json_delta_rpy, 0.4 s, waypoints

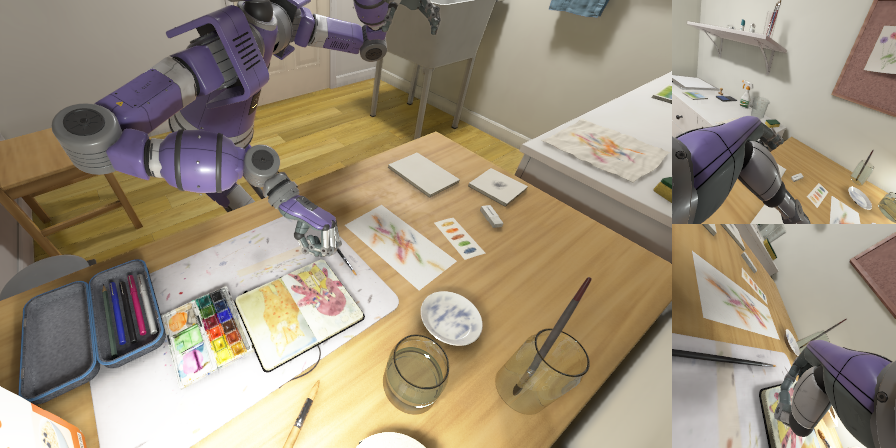R 413 -452 36, 22 -43 -88, 97 4 22, 0, tips 17 38 107, 19 51 108, 7 43 74, -10 40 66. L 470 55 357, 23 -76 -60, -97 -20 -11, 96, tips 15 12 123, 21 -106 124, 4 -106 125, -13 -107 122. Camera 568 -863 567, -21 68 -70, 95 30 1

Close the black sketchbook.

{"right": {"position": {"x": 1.3, "y": 0.1, "z": -6.3}, "rotation": {"roll": 8.5, "pitch": 5.0, "yaw": 1.6}, "grip": 0.20, "thumb": {"thumb_x": -1.0, "thumb_y": -16.7, "thumb_z": -0.9}, "index": {"index_x": -2.5, "index_y": 20.8, "index_z": -1.0}, "middle": {"middle_x": -0.8, "middle_y": 0.2, "middle_z": 0.5}, "ring": {"ring_x": 0.0, "ring_y": 0.0, "ring_z": 0.1}}, "left": {"position": {"x": -0.3, "y": -0.1, "z": 0.1}}}
